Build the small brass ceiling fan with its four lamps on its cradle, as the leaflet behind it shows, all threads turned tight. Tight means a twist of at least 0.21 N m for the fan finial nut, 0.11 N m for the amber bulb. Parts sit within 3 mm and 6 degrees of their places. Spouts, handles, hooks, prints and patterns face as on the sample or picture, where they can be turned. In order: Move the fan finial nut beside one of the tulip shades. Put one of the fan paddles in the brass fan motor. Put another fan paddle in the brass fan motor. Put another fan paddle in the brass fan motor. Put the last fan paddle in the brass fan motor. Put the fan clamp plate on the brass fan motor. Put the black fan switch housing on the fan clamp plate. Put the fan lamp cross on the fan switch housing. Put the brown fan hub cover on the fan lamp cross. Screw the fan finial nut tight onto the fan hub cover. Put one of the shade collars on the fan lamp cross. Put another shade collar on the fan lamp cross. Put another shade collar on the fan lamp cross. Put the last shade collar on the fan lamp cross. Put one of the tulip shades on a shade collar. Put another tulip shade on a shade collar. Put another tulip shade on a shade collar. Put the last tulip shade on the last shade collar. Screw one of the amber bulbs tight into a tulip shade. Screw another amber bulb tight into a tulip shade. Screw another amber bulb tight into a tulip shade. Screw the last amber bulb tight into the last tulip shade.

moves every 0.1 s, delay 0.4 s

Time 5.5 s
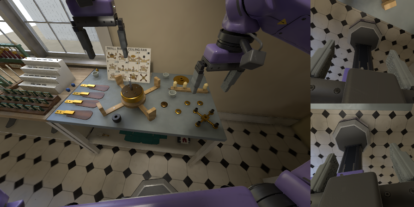C548 R545557316500600500600500510094e612532274 L464538334500600500600500510094e426514266

hold
R500497500 L500497500
R500490500e500491500 L500490500e500491500
R500481500e500481500 L500481500e501482500
R500473500e500474500 L500473499e501474500
R500471499e499472499 L500471499e502473500
R500472499e499473499 L500472499e501474500
R500479500e501477501 L500479500e497475500
R500488500 L500488501e496484500
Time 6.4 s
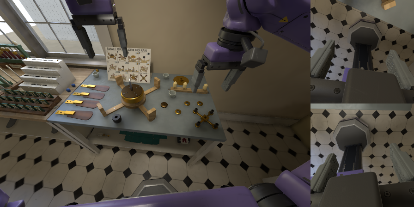C548 R545556316500600500600500510094e611532274 L464537334500600500600500510094e427514266

hold
R500500500
L500500500
hold
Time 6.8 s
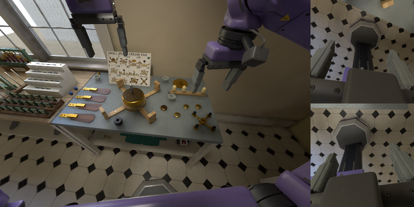C548 R545556316500600500600500510094e611531274 L464537334500600500600500510094e427514266

hold
hold
B504500506
B510500518
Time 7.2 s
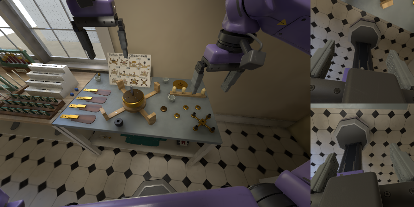C548 R545557316500600500600500510094e612532274 L464538334500600500600500510094e426514266

B519501532
R497501504 L497501503 B526501545
B533502555
B538502564
R498500501 B543503572
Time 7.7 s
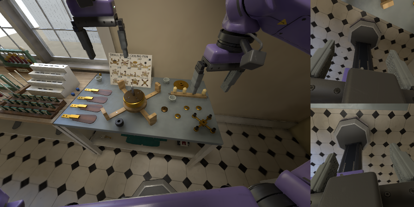C548 R545557316500600500600500510094e611532276 L464538334500600500600500510094e426514267

L498500500 B546503577
B548504581
B549504582
B548504581
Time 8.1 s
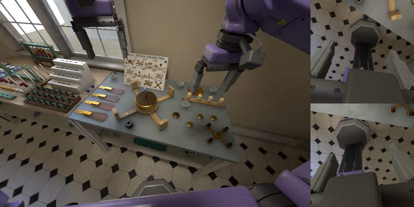C548 R545557316500600500600500510094e611532275 L464538334500600500600500510094e426514266

B546503576
B542503571
B538503564
B532502555
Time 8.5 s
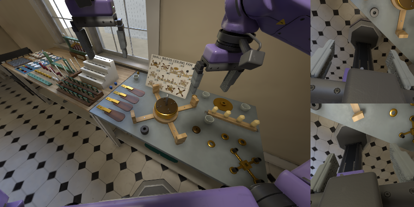C548 R545557316500600500600500510094e611532275 L463538334500600500599500510094e426514266

B526502542
L501499498 B518501529
R502499497 B511501517
R503499496 L504499497 B505501504
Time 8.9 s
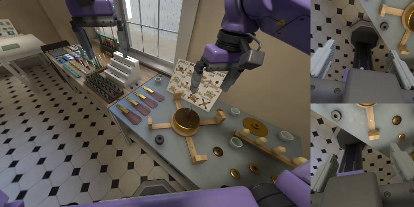C548 R545557316500600500600500510094e611532274 L464538334500600500600500510094e426514265

R503499496 B505501494
L502499498 B509500482
B515500470
L500501504 B521500458
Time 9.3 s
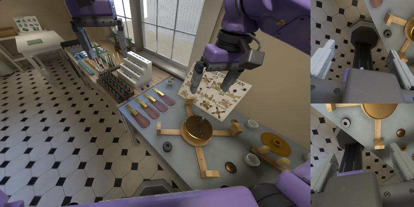C549 R545557316500600500600500510094e612532274 L464538334500600500600500510094e427514265

R501501504 B527499448
B532499436
R503500500 L503500501 B535498428
B538497421
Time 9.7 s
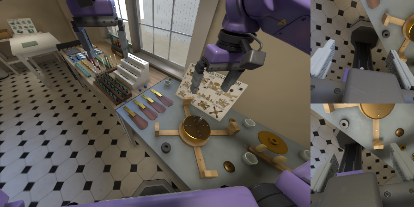C548 R545557316500600500600500510094e612532276 L464538334500600501600500510094e426514267

B541497415
B544496413
B545496411
B546496410
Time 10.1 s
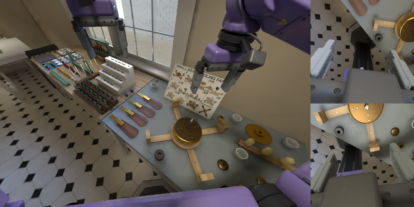C548 R545557316500600500600500510094e612532274 L464538334500600500600500510094e427514266

B545496412
B544496414
B542496418
B540496425
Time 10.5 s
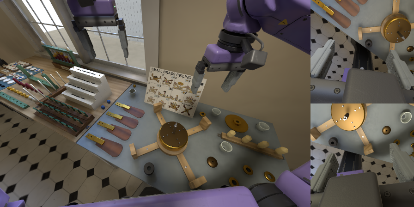C548 R545557316500600500600500510094e612532274 L464538334500600500600500510094e427514266

B536497432
B532497440
B527498449
B523498458
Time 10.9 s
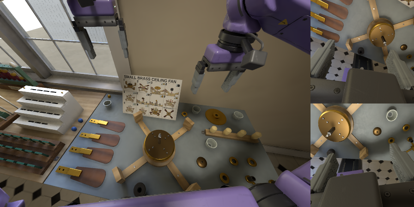C548 R545557316500600500600500510094e613532273 L464538334500600500600500510094e428514270

R499499498 L499499498 B517499470
B511499480
L498500498 B505499491
R498499498 L497499497
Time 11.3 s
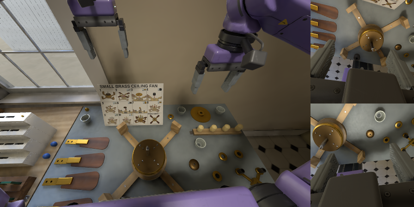C548 R545557316500600500600500510094e612532274 L464538334500600500600500510094e427514265

L498499497
hold
hold
hold
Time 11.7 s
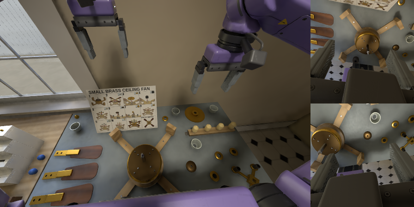C548 R545557316500600500600500510094e612532274 L464538334500600500600500510094e427514265

hold
hold
hold
L492505501501500500500 B500500500
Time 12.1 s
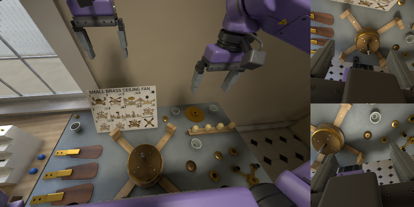C548 R545557316500600500600500510094e612532275 L464538334500600500600500510094e426514266

L483511505
L466522509503500500500
L452530513504500500500
L441537515505500500500e450519496
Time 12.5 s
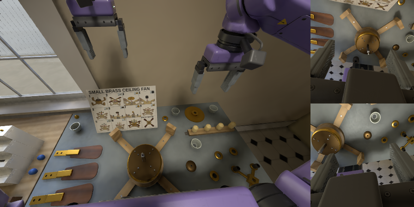C548 R545557316500600500600500510094e612532274 L464538334500600500600500510094e426514266

L437539516505500500460e450524497
L436540517505499501460e452527497
L437540517505499501462
L438540517505500501500
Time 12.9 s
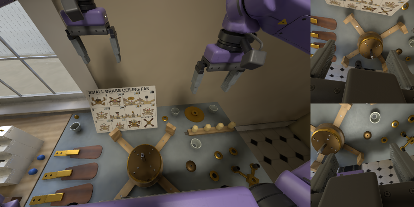C548 R545557316500600500600500510094e611532274 L454544337500600503599500510094e417516264

L438540517505500501500
L437540517505500501500e467531495
L436540517505500501500e470533495
L436540517505500501500e473533495
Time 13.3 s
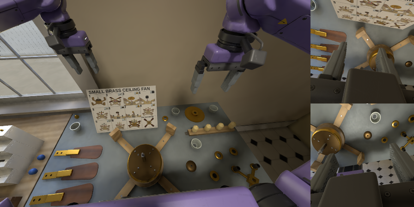C548 R545557316500600500600500510094e612532274 L432558342499600509599500511050e401525263

L437540517506499501500
L437540517506499501500
L437540517506499501500
L437539517505500500500
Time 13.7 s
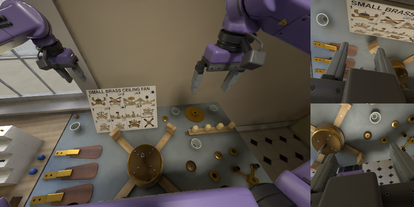C548 R545557316500600500600500510094e612532274 L410573348499599515599500510050e389535261

L437539517505500500500
L437540517505500501500e494525507
L437540517506499501500
L441541516506499501500
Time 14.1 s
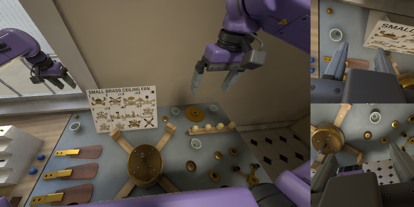C548 R545557316500600500600500510094e612532274 L387587354498598521599500511050e381545259

L448542514505499501500
L464545511504500501500
L478548507
L491551504
